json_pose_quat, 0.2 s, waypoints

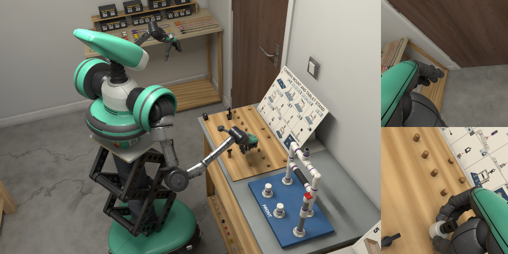R 345 -454 56, 1 0 -100, 100 4 1, 19, tips 15 31 123, 24 65 125, 6 65 125, -10 40 61, -21 40 55. L 533 157 307, 0 0 -100, -100 0 0, 96, tips 15 12 123, 21 -106 124, 4 -106 125, -13 -107 122, -28 -104 102. Base. Camera -707 -1075 1298, 55 51 -66, 63 -77 -7
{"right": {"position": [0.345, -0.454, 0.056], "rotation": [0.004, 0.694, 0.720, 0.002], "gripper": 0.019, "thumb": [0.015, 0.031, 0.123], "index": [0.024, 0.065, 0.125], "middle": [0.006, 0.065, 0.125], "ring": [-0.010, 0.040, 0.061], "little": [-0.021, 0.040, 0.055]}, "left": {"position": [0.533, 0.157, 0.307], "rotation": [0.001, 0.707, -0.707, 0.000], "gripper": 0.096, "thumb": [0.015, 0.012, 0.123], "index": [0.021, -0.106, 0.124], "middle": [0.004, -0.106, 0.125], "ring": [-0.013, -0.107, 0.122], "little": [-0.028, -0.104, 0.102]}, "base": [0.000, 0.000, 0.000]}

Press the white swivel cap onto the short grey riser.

{"right": {"position": [0.339, -0.472, 0.156], "rotation": [0.006, 0.727, 0.687, 0.001], "gripper": 0.004, "thumb": [0.016, 0.045, 0.119], "index": [0.022, 0.058, 0.123], "middle": [0.006, 0.057, 0.122], "ring": [-0.010, 0.041, 0.058], "little": [-0.021, 0.040, 0.053]}, "left": {"rotation": [0.000, 0.707, -0.707, 0.000]}}
